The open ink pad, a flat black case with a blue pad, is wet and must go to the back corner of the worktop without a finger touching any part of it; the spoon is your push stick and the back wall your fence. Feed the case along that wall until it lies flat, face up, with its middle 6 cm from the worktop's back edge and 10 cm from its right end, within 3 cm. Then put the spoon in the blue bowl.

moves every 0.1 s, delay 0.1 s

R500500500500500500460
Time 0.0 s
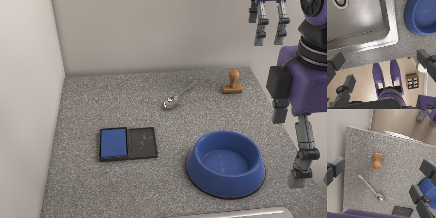C538 R569616486500600500512500401128e648583491 L554602356500600500488500599128e581559278

R496503500500498500460
R489507499500495500460e489506501
R478514498500489500500e478513502
R466521497500483500500e469513500
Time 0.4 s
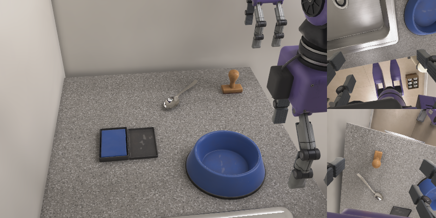C538 R566618485500600500517500402126e646584491 L554602356500600500488500599128e581559278

R457526496500479500460e464509497
R454528496501477500460
R453529495501476501460
R454530496500476501460
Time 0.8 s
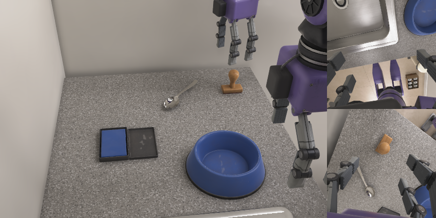C538 R547629484501600500548499412086e631588490 L554602356500600500488500599128e581559278

R453529496500477501460
R453529496500477501470
R457529496501478501500
R463529497501481501500
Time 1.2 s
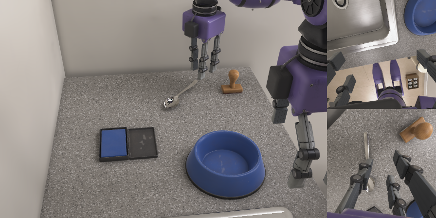C538 R527642482501600499575499434036e613588484 L554602356500600500488500599128e581559278

R474525498500487501500
R487518500500493501500
R495510500
Re501497499
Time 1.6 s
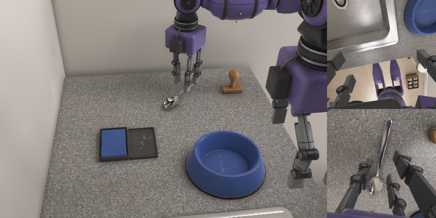C538 R518651481501600500585499447036e602589478 L553602356500600500488500599128e581559278

R500501500500500501500
hold
hold
R500504500
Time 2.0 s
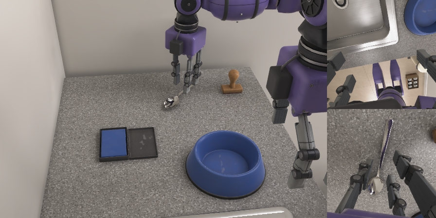C538 R518651481500600500585500448036e602588477 L554602356500600500488500599128e581559278

R500509500
R499513500500499500500
R499515500
R499513499
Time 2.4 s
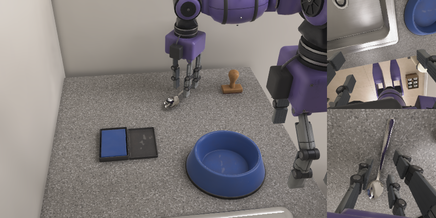C538 R518656481500600500586500448036e602589477 L554602356500600500488500599128e581559278

R500509499
R500505500
hold
hold
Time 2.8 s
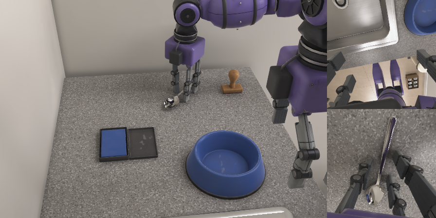C538 R518659481500600500586500448036e601589477 L554602356500600500488500599128e581559278

R500500500500500500464
hold
hold
hold
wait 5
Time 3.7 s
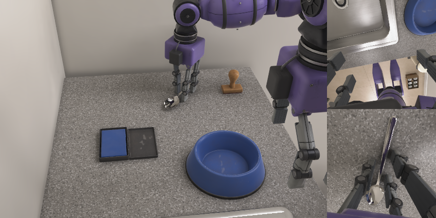C538 R518659481500600500586500448017e601589477 L554602356500600500488500599128e581559278

hold
R500500500
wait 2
R500494500
R500487499
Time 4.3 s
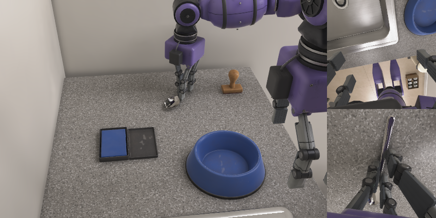C538 R518659481500600500586500448007e601589477 L554602356500600500488500599128e581559278

R499479497500497502500
R498476494501493504500
R497479488501486508500
R495485482501479512500
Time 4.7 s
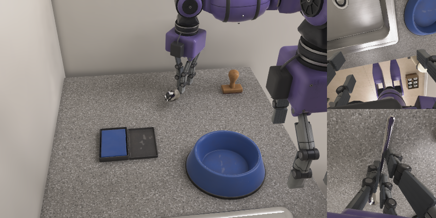C538 R517651480497600500588503453007e603588478 L554602356500600500488500599128e581559278

R493491478501474515500
R493493476502472515500
R493493475503472516500
R493493476505473517500
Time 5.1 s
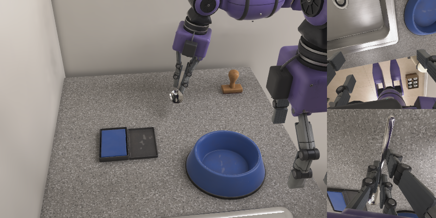C538 R514646471477597499597523487007e612588483 L554602356500600500488500599128e581559278

R493493476507474517500
R493494476509474517500
R493494475510475517500
R493493475510475517500
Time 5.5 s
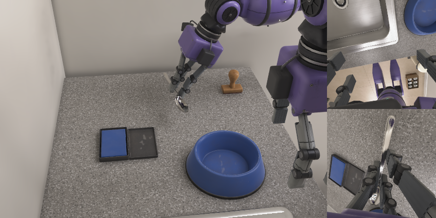C538 R511643460454589495585545529007e620590487 L554602356500600500488500599128e581559278

R494493476512476517500
R494493477514478518500
R493493476516479519500
R493493476517480519500
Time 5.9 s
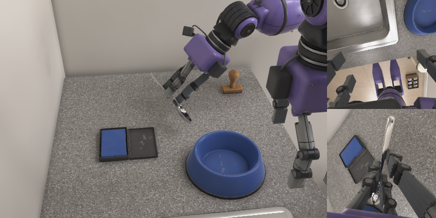C538 R508640450435575491554554564007e625591489 L554602356500600500488500599128e581559278

R493493475518481518500
R494493475519482518500
R494493476520484519500
R493493477521486519500
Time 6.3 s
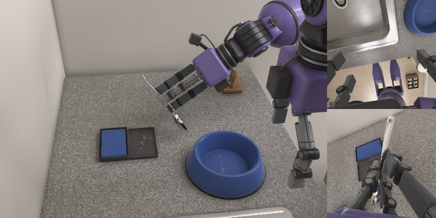C538 R505637439419558489518542589007e626592490 L554602356500600500488500599128e581559278

R493493477521487519500
R493494477521488519500
R494500481517490515500
R494505487512493511500
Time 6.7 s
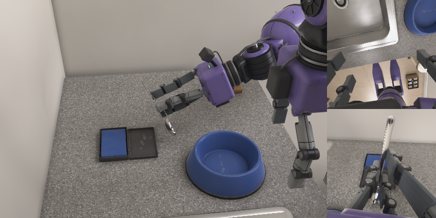C538 R502635429408537487491513599007e623592489 L554602356500600500488500599128e581559278

R495507493507496506500
R496507498
R498504500
R500501500
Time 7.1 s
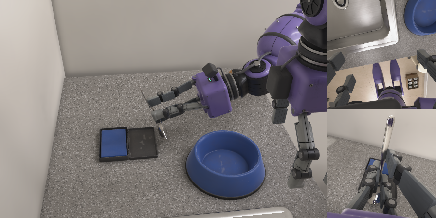C538 R500638425406529484483500599007e618591487 L554602356500600500488500599128e581559278

hold
hold
R497502501
R493504501
R489503501
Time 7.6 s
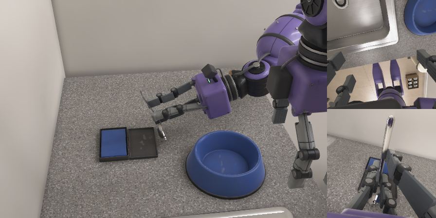C538 R499638425406529484483500599007e618591487 L554602356500600500488500599128e581559278

R485502500
R480501498
R475500497
R472500496
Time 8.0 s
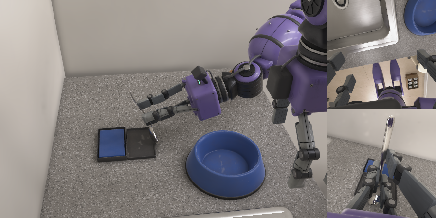C538 R493639425406529484483500599007e612590484 L554602356500600500488500599128e581559278

R470500496
R470500497e477498485
R471500497
R472501497
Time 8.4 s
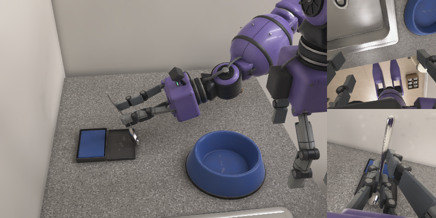C538 R480639423406529484483500599007e602587477 L554602356500600500488500599128e581559278

R473499496
R479500497
R486500499
R492500500
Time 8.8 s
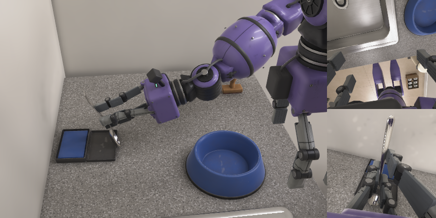C538 R469639422406530484483500599007e594587471 L553602356500600500488500599128e581559278

R495499499
R499497497500500501500
R504494493
R507490484499499503500
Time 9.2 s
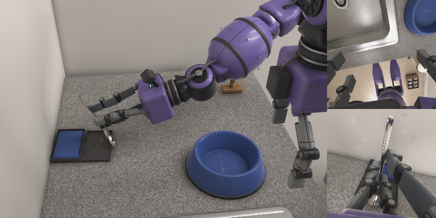C538 R466639421406529484483500599007e592587469 L554602356500600500488500599128e581559278

R506487475499499505500
R499488469499498506500
R491492466499498507500
R480497468499498506500e477509479
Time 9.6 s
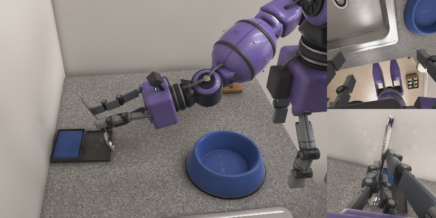C538 R468634412404523482482500598007e590586467 L554602356500600500488500599128e581559278

R471501473499498506500
R469505479498498505500
R473507484499499505500
R481508492
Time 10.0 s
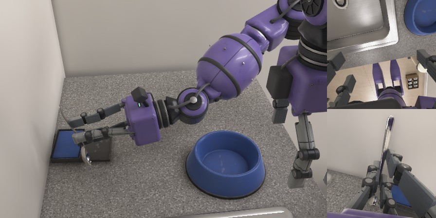C538 R457634400403514479479500598007e580591457 L554602356500600500488500599128e581559278

R489508498499500502500
hold
R499502502
hold
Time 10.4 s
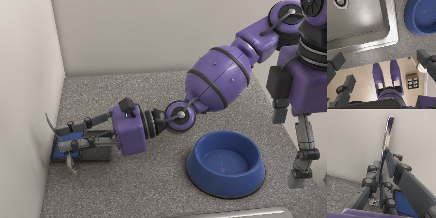C538 R451637397403510478478500598007e575595452 L554602356500600500488500599128e581559278

R500500500
R501500501
R502501504
R503502509
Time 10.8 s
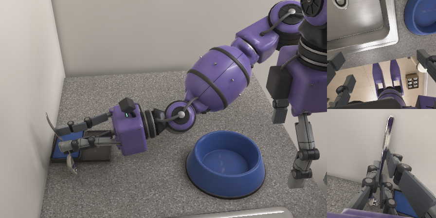C538 R451637398403510479479500598007e576595452 L554602356500600500488500599128e581559278

R503503513
R502502515
R500501518e505499507
R497501520e504498505
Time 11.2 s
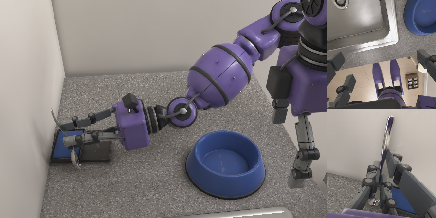C538 R452638404403510478478500598007e577595455 L554602356500600500488500599128e581559278

R495500524e504498505
R493499527e504499505
R493500528e503501505
R493500528e503500504
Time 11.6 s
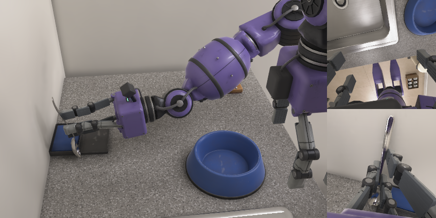C538 R450638414403510478478501598007e579595458 L554602356500600500488500599128e581559278

R494500530e502501504
R494501531e503501504
R495500532e503500504
R496500532e501499502
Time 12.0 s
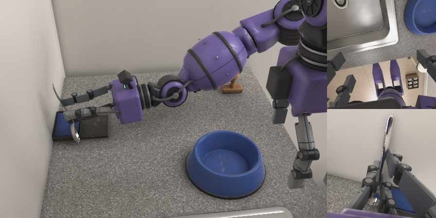C538 R447638427403510478478501598007e581595460 L554602356500600500488500599128e581559278

R496500533
R496500533e501502502
R495499533e501500500
R495499532
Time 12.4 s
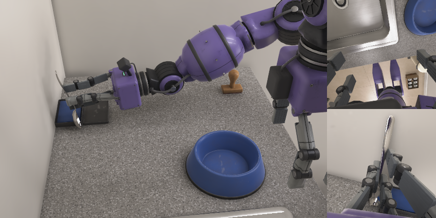C538 R446638442403511478478500598007e582595461 L554602356500600500488500599128e581559278

R496500533
R496501533
R496500529
R496500524
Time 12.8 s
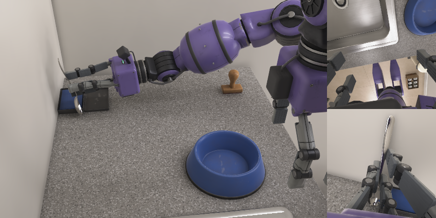C538 R444638456403511478478500598007e581597460 L554602356500600500488500599128e581559278

R497500517
R499500511
hold
hold
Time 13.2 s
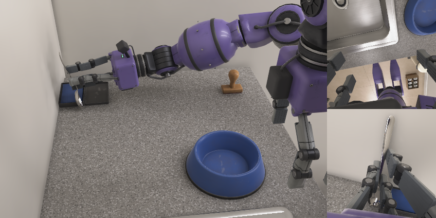C538 R443638462403511478478500598007e579599459 L554602356500600500488500599128e581559278

hold
R501497499
R504493496
R510488491500500499500
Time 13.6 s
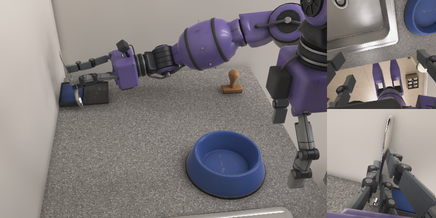C538 R444638462403511479479500598007e580599459 L553602356500600500488500599128e581559278

R516486487501500497500
R524488483501501494500
R529491480500501491500
R529495479500501490500
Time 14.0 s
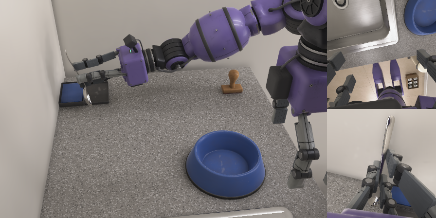C538 R452632456403517481481501598007e588591467 L554602356500600500488500599128e581559278

R525498481501500491500
R522500482501500492500
R521500484500501492500
R522499485501502492500
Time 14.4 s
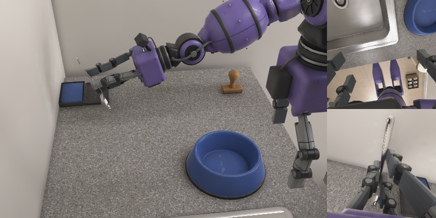C538 R462631448406529481481503598007e597582472 L554602356500600500488500599128e581559278

R525499486501502491500e509463485
R526498486501503490500e510461481
R528498484501503489500e509457472
R534497480502503487500
